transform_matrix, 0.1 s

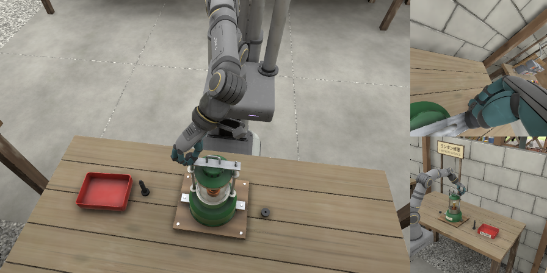R 555 -60 287, 1 0 -100, 58 -81 0, 0, tips 24 45 96, 18 48 104, 4 52 104. Base. Camera 907 44 868, -59 -11 -80, -15 99 -2
matrix: 0.811 0.585 0.006 0.555 0.585 -0.811 0.001 -0.060 0.005 0.002 -1.000 0.287; gripper: 0.000; thumb: 0.024 0.045 0.096; index: 0.018 0.048 0.104; middle: 0.004 0.052 0.104
base: 0.000 0.000 0.000

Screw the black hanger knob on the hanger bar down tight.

matrix: 0.823 0.568 0.002 0.552 0.568 -0.823 -0.007 -0.060 -0.003 0.007 -1.000 0.288; thumb: 0.015 0.043 0.098; index: 0.017 0.038 0.100; middle: 0.004 0.046 0.102
